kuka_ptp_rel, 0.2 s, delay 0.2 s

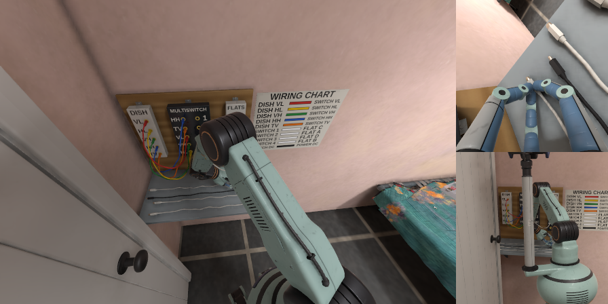R joints -12 47 98 126 -58 148, 483 -64 860, -3 -69 -72, 5 72 -69, 2, tips 0 -6 145, 11 4 146, -10 4 146. Torso joints 288. Base. Head -25 43. Camera 47 175 1544, 66 -31 -69, -42 -91 0

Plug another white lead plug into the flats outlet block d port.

PTP_REL {A1 -0.11, A2 -1.18, A3 0.93, A4 0.19, A5 -0.20, A6 -0.20}
GRIP(18.5)
SET_thumb({thumb_x 0.0, thumb_y -1.8, thumb_z 0.3})
SET_middle({middle_x -0.4, middle_y 1.1, middle_z -0.2})
